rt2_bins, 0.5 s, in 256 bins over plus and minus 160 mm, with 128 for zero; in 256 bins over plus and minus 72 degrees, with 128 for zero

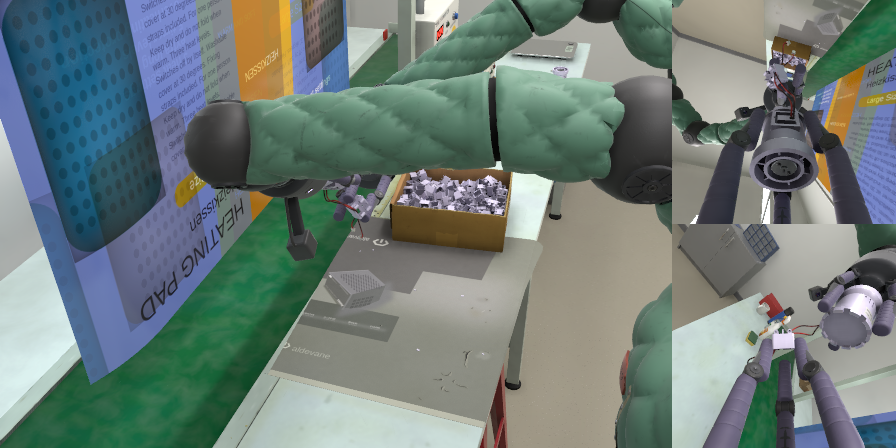R 551 154 455, -12 99 -12, 4 12 99, 25. L 564 185 524, -4 -85 -53, 71 35 -61, 48. Camera 259 896 937, 33 -78 -54, -93 -36 -5

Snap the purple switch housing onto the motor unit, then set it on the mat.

0 125 126 124 128 128 128 255 128 128 128 128 128 128 159
